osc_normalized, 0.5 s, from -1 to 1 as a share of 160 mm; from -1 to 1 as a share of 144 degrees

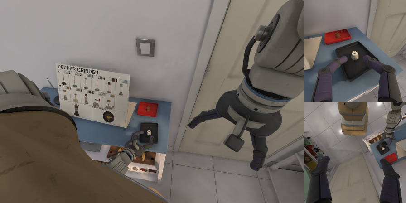R 282 30 406, 0 0 -100, 0 100 0, 126, tips 0 -74 146, 0 74 147. L 319 310 32, 88 19 -43, 21 -98 0, 41, tips 0 29 146, 0 -28 146. Base. Head 41 49. Camera 73 53 713, 49 43 -76, 66 -75 0

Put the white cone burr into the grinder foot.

[0.000, -0.001, 0.000, 0.000, 0.000, 0.000, -1.00, 0.000, 0.000, 0.000, 0.000, 0.000, 0.000, 0.146, 0.030, -0.072, 0.000, 0.000, 0.000, 0.66, 0.000, -0.056, 0.000, 0.000, 0.035, 0.000, 0.000, 0.000, 0.000, 0.000, 0.000]
